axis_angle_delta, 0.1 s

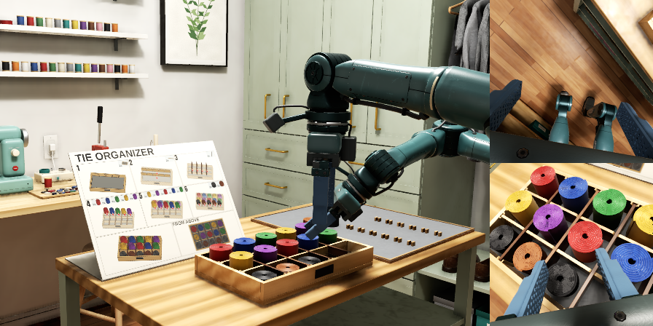R 590 -156 107, 70 12 -70, 17 -99 0, 55. L 533 183 242, 0 0 -100, 0 -100 0, 110. Base. Camera 457 1022 443, 23 -96 -16, -97 -24 2

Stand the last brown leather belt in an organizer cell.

right position: 0.5 -5.2 0.1; rotation: -0.01 0.00 -1.00 2.3
left position: 0.0 0.0 0.0
base: 0.0 0.0 0.0
